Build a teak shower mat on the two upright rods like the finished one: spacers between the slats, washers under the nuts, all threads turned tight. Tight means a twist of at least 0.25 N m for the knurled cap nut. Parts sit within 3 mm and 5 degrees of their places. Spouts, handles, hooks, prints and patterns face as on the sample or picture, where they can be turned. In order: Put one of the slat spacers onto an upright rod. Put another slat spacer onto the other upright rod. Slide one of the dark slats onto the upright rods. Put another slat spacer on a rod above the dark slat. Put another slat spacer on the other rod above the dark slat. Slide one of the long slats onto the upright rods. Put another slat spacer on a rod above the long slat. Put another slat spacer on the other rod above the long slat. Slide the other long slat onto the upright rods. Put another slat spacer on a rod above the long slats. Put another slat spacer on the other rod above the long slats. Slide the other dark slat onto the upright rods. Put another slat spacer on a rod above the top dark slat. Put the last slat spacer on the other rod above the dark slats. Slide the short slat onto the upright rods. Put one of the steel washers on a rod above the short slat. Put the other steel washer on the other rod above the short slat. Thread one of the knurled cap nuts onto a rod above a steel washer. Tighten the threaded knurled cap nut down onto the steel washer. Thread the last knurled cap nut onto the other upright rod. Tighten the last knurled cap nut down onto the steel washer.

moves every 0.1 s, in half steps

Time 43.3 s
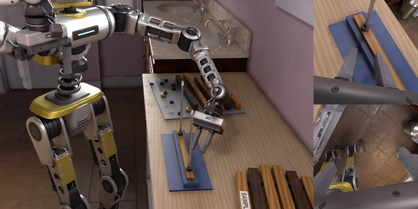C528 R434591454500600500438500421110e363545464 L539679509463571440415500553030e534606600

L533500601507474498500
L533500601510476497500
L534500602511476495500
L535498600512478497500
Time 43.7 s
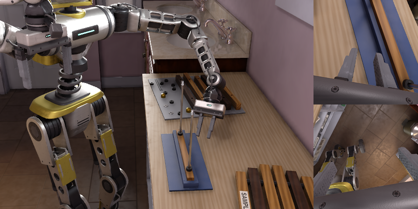C528 R434591454500600500438500421110e363545464 L546679531477576439406500535030e534599621

L534498602515480496500
L536498603515480496500
L536498603516480495500
L536498603520482497500
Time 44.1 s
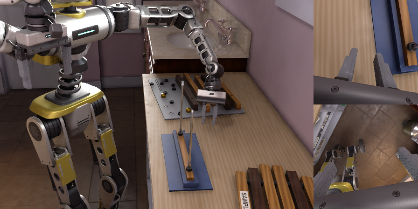C528 R434591454500600500438500421110e363545464 L554678554489583445402500520030e530593636

L536498603520482497500
L537498604521482498500
L537496604521482498500
L537496604523484499500
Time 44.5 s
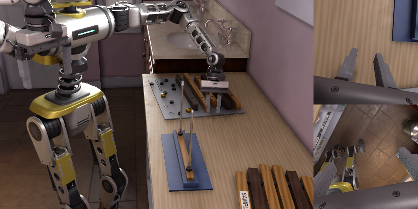C528 R434591454500600500438500421110e363545464 L561678577497590457400500507030e524590647

L536496606523484499500
L537494604523484499500
L535494605524484501500
L535494605524484501500
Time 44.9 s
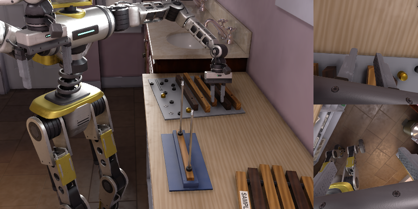C528 R434591454500600500438500421110e363545464 L569676600501596474400500494030e518589654

L535494605524484501500
L534494602523484502500
L534494599522486504500
L528494587519488504500
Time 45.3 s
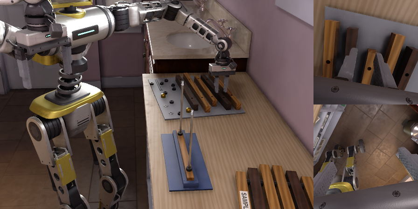C528 R434591454500600500438500421110e363545464 L576675622502600490402500483030e517589656

L522494568516490502500
L516496546512492501500
L510498530507496500500
L505500516504498501500
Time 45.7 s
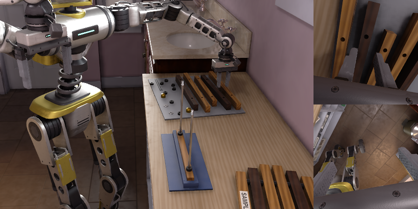C528 R434591454500600500438500421110e363545464 L580674634500600499403500477030e517590655

L502500507
hold
hold
L497504515
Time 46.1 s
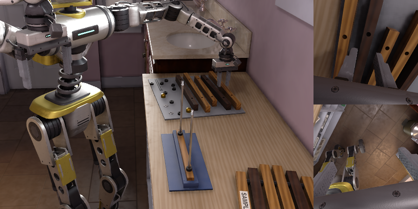C528 R434591454500600500438500421110e363545464 L580674635500600500403500476030e518590655

L492508534
L487514555
L482518571
L480520582
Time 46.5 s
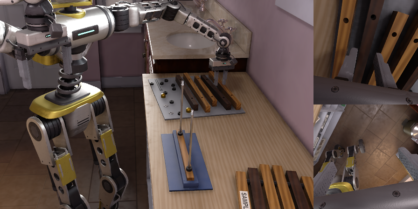C528 R434591454500600500438500421110e363545464 L577677646500600500403500477030e514590658

L480522585
L484526573
L487532555
L492540531
